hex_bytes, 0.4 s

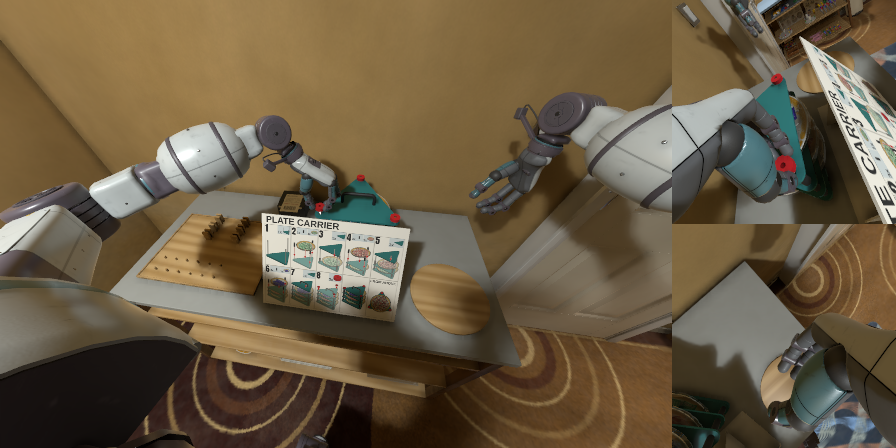R 422 417 506, -71 70 -8, 70 71 4, 44, tips 22 26 153, 30 90 154, 6 90 154. L -49 469 542, -2 100 -2, -100 -2 -4, 22, tips 21 -33 153, 30 -74 155, 5 -77 154. Base. Head 22 46. Camera 707, 0 72 70, 100 0 0

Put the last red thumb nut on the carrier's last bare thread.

800800800800800800A178008008008008008008008008007FB805867800800800F07800800800800800800800800800800800800800800
